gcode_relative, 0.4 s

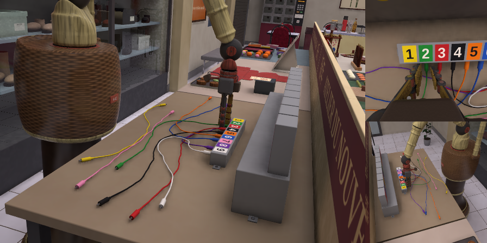R 608 127 41, 1 0 -100, 0 -100 0, 26. Base. Camera 838 -1136 486, -28 90 -34, 94 32 7

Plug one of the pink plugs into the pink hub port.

G91 G1 X-3.2 Y-0.4 Z16.0
